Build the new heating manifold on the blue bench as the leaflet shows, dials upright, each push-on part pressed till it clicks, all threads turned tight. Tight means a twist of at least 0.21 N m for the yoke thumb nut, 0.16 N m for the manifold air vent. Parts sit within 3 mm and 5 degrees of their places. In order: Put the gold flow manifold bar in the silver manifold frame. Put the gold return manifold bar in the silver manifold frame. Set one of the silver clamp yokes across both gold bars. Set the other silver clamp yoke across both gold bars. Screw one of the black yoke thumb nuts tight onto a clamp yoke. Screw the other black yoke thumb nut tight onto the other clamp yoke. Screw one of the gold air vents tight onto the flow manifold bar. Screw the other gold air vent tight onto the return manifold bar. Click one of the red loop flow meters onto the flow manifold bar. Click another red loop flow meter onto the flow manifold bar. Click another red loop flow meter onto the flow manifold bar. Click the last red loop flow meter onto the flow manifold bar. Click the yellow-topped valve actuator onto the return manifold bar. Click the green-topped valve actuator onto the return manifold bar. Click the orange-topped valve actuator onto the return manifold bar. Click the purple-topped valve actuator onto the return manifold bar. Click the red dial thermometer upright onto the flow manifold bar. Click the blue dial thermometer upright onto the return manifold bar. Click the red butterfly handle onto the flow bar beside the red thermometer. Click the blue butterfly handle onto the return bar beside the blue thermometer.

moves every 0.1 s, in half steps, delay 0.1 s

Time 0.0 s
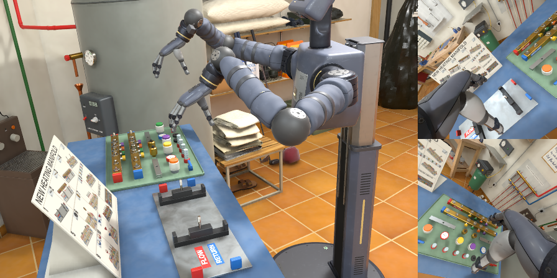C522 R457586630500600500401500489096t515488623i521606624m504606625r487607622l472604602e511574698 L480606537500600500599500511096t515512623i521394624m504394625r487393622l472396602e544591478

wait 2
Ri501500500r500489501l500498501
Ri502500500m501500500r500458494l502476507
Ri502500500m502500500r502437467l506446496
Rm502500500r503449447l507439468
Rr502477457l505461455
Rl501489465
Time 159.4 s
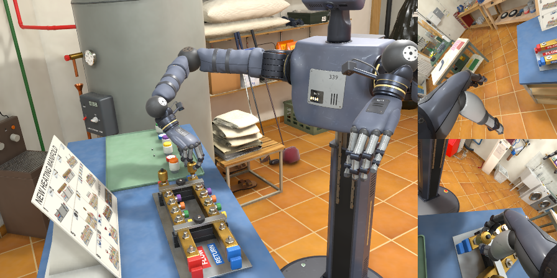C522 R474645547500600498586499448024t515527624i524566625m506565625r490543556l478542551e476573628 L573596434500600500569500572096t515512623i521394624m504394625r487393622l472396602e664581447

R500506500500532500500t502514496
R500500500500558500500
R501500502500572500500e524500556
R500500500500570500500
R502500499500544500500
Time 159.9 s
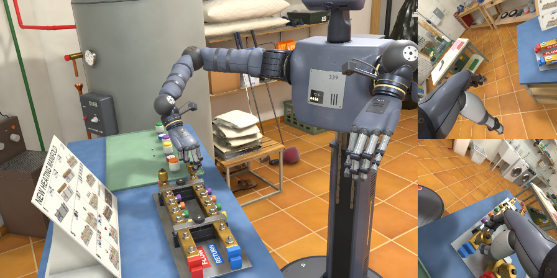C522 R474646547500600499556499417024t514527624i524566625m506565625r490543556l478542551e479574636 L573596434500600500569500572096t515512623i521394624m504394625r487393622l472396602e664581447

hold
hold
R500498500
R500500500t502511497i499495499m500495498
R501500497t501504500i500498500m500498500
R504500495t500499500i500501500m500501500
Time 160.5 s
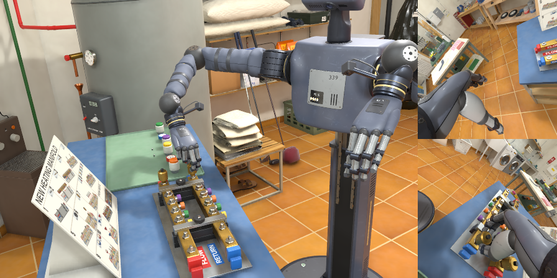C522 R474646547500600499545499411024t514526624i524566625m506565625r490543556l478542551e481574640 L573596434500600500569500572096t515512623i521394624m504394625r487393622l472396602e664581447

R513498487503500501500t500498500i500502500m500503500
R527498482t500498500i500504500m500504500
R531498482t501499499i500505500m500505500
R532498483t503503499i500506500m500507500r500498504l500498504
R525498476t504508499i500505500r500499504l500499503
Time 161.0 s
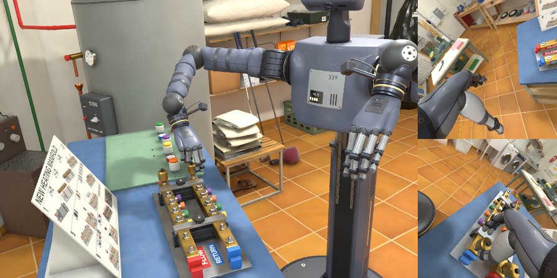C522 R478646545500600500545500411042t512512625i524569625m506569625r490543556l478542551e480573638 L573596434500600500570500572096t515512623i521394624m504394625r487393622l472396602e664581447

R516498468t502511499r500498507l501498506
R498500462t499513499l501499503
R481500465t495512499r500500503l500500502
R468500477t492508499r500500502l500500502
R462502495t490502500r500500502
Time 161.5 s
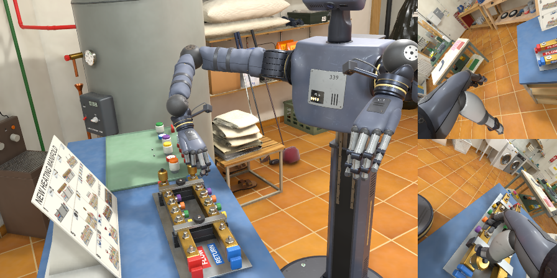C522 R481646538500600500545500411036t522523624i524574625m506574625r490541563l478540556e477572632 L574596434500600500569500572096t515512623i521394624m504394625r487393622l472396602e664581447

R466504513t493498500
R476502526t496495501r500500502l500500502
R491500531t499492501
R506500529t501492501l501500501
R519500524t503493501
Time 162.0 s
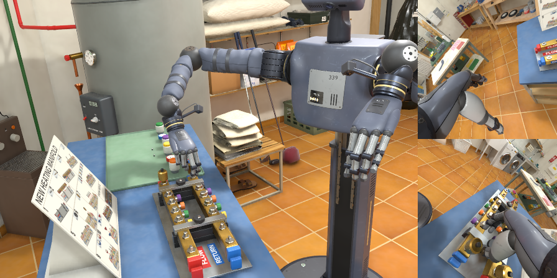C522 R474646540500600500545500411035t510524623i524574625m506574625r490541566l478539559e478574634 L573596434500600500569500572096t515512623i521394624m504394625r487393622l472396602e664581447

R532500518t507495501
R536500509t510498501
R536498495t512503501
R526498478t509508501
R513498467t505510500
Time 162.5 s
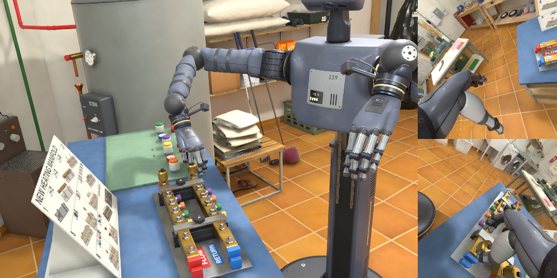C522 R480646544500600500545500411049t515510625i524574625m506574625r490541566l479539560e480575638 L573595434500600500570500572096t515512623i521394624m504394625r487393622l472396602e664581447

R496500463t500509500e485488463
R482500466t497508499e487486466
R470500481t493505499
R463500496t490501500
R463502512t489496500
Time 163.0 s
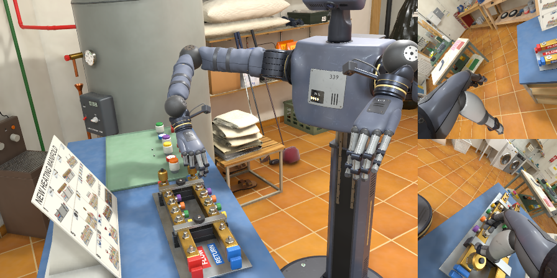C522 R479646537500600500545500411034t524526624i524574625m506574625r490541566l479539560e477572631 L574596434500600500569500572096t515512623i521394624m504394625r487393622l472396602e664581447

R470504525t490491501
R487504533t493488501
R504504535t498486502
R519502528t502489501
R529500518t505494501
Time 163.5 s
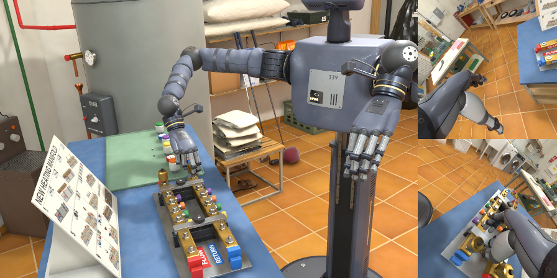C522 R475646543500600500545500411042t508517624i524574625m506574625r490541566l479539560e479574637 L573596434500600500569500572096t515512623i521394624m504394625r487393622l472396602e664581447

R533498504t507499501
R531498493t507504500
R523498480t506508500
R511500468t503510500
R496498463t500512499
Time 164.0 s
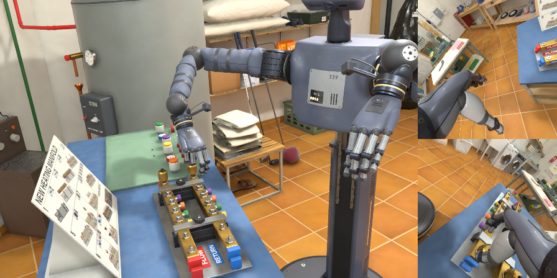C522 R481647543500600500545500411051t517509625i524574625m506574625r490541566l479539560e479574637 L573596434500600500570500572096t515512623i521394624m504394625r487393622l472396602e664581447

R484498465t496513499e487490466
R470500476t491512499e491492477
R460502491t489505500e496500489
R462504511t489498500e501502502
R470504525t491494501
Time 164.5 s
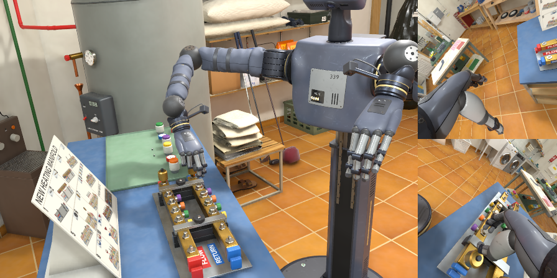C522 R478646536500600500545500411031t519528623i524574625m506574625r490541566l479539560e477573631 L574596433500600500569500572096t515512623i521394624m504394625r487393622l472396602e664581447

R487502533t495491501
R505500532t499489501
R519498524t503491501
R531500517t506493501
R535500507t509497501
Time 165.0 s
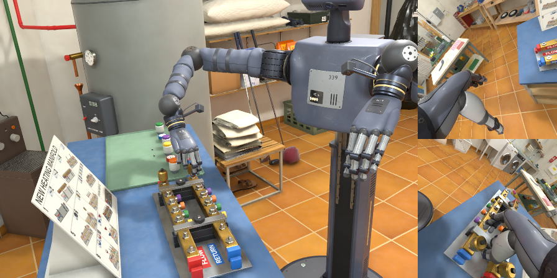C522 R475646543499600500545500411042t505518623i524574625m506574625r490541566l479539560e479574636 L573596434500600500569500572096t515512623i521394624m504394625r487393622l472396602e664581447

R535498496t512503501
R525498480t511508500
R515500466t507511500
R498500462t502511499
R482498466t498510499
